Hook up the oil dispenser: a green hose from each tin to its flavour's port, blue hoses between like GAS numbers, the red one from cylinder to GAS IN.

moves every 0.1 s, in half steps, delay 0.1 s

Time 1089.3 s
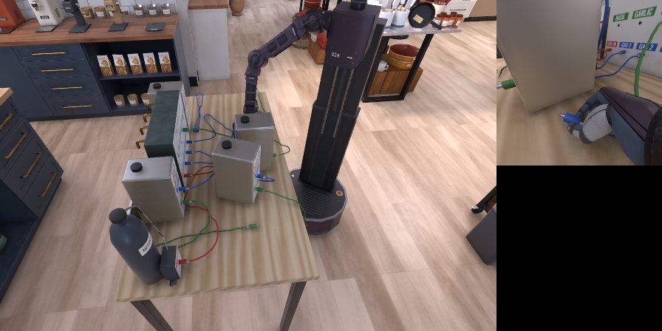C545 R506740522546575453430497428002t515529603i513551604m506536557r492534551l482534546e512649583

R502452500t499508497i502492497m500500497r500500498l500500498
R504442499r500501498
R502446500t500511496i501488496m500501498r500501498l500501498
R502458500t501515495i502485495
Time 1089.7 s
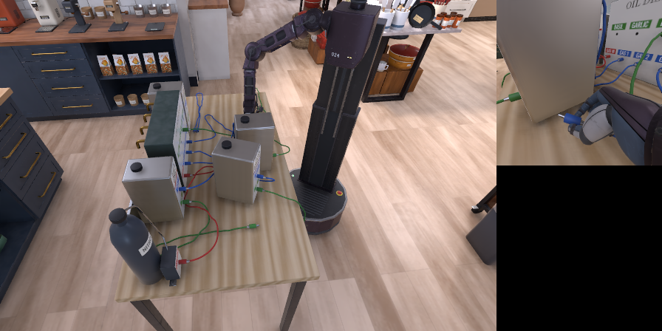C545 R506730522545576453430497429003t514528603i514552604m506536554r492534549l482534544e509642588

R504476497t502518493i503482493r500501499
Rt501510497i502490497m500501499r500501499l500501499
Rt501508498i501491497m500501500
R502498500i499491497r500501499
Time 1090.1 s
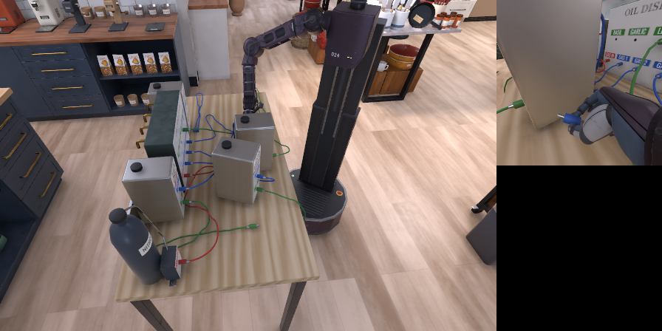C545 R506726522545576453430497429004t514528603i515552604m506538552r492535548l482535543e507637591

hold
Rt502512497i501489497
R502500500
hold
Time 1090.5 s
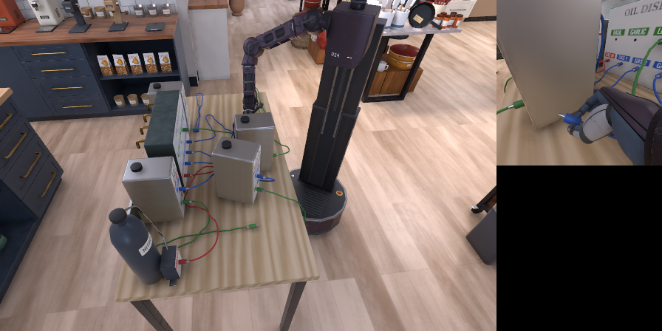C545 R506726522546575453430497428004t515528604i513552605m506538553r492536547l482535542e507637591

hold
Ri502487496
hold
hold
hold
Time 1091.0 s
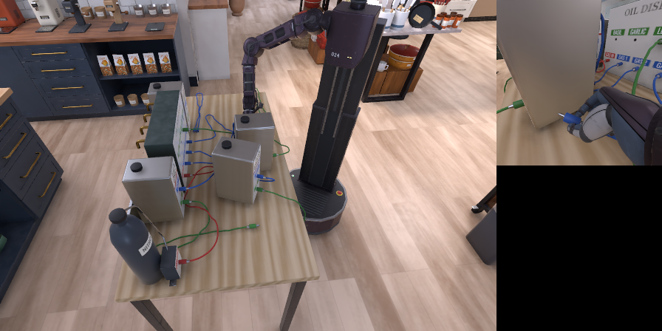C545 R506726522546575453430497428004t515528604i513552605m506538553r492536547l482535542e507637591

hold
B497505499
B491515497
B484528495
B478539493
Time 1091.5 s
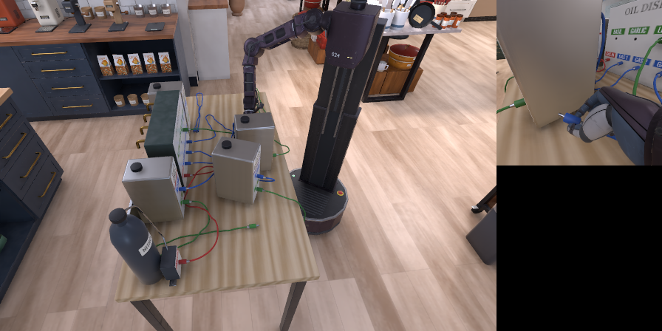C545 R507727522546575453430498429004t515528604i513552605m506538553r492536547l482535542e510637592

B474547492
B471551491
B472549492
B475544493
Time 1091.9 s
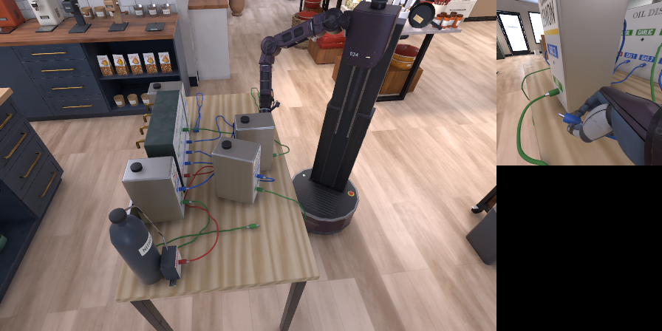C545 R530726525544576452428497430004t515528604i513552605m506538553r492536547l482535542e532637594

B481535494
B487523495
B494510498
hold
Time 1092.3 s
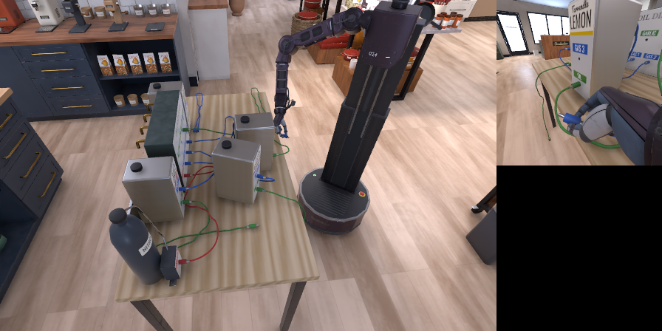C545 R547726527543576451427497432004t515528604i513552605m506538553r492536547l482535542e551637596

hold
hold
hold
hold
